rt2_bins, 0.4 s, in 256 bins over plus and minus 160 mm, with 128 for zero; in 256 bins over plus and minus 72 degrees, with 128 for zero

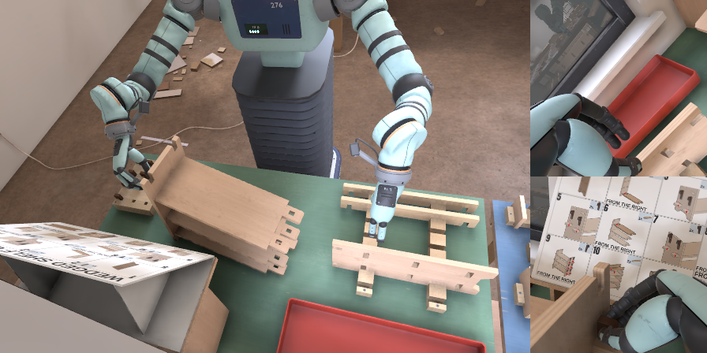R 636 -164 1078, 16 54 -83, 98 -20 6, 4, tips 13 30 104, 18 46 105, 4 46 105. L 635 343 1012, 0 0 -100, -100 4 0, 20, tips 13 -23 104, 18 -56 105, 3 -56 105. Base. Camera 991 298 1692, -53 -26 -81, -23 96 -15

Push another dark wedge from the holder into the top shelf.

0 128 127 120 128 128 128 244 127 116 132 129 135 130 128 133 130 127 129 128 128 128 128 191 128 128 128 128 128 128 128 128 128 128 128 128
